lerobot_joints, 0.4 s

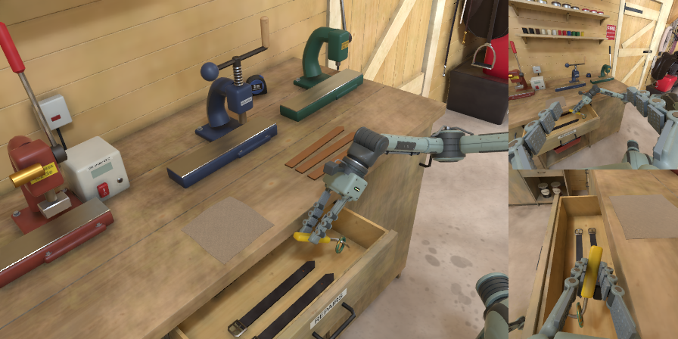R joints 51 40 -37 99 -117 69 11, 696 -145 868, 58 46 -68, 51 -85 -15, 23. L joints 67 51 1 107 -59 83 7, 438 195 1271, 30 -94 -15, -92 -33 23, 116. Torso joints 290. Camera 759 575 1582, 6 -80 -59, -100 -2 -8
{"right_j1.pos": 51.1, "right_j2.pos": 40.5, "right_j3.pos": -36.6, "right_j4.pos": 99.0, "right_j5.pos": -117.1, "right_j6.pos": 69.3, "right_j7.pos": 10.9, "right_grip.pos": 19, "left_j1.pos": 67.2, "left_j2.pos": 50.8, "left_j3.pos": 1.1, "left_j4.pos": 107.5, "left_j5.pos": -59.3, "left_j6.pos": 83.2, "left_j7.pos": 7.3, "left_grip.pos": 100, "t1.pos": 289.6}

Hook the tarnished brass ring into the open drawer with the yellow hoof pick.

{"right_j1.pos": 48.1, "right_j2.pos": 40.2, "right_j3.pos": -42.3, "right_j4.pos": 104.1, "right_j5.pos": -131.2, "right_j6.pos": 67.2, "right_j7.pos": 13.2, "right_grip.pos": 0, "left_j1.pos": 67.2, "left_j2.pos": 50.8, "left_j3.pos": 1.1, "left_j4.pos": 107.5, "left_j5.pos": -59.3, "left_j6.pos": 83.2, "left_j7.pos": 7.3, "left_grip.pos": 100, "t1.pos": 289.7}
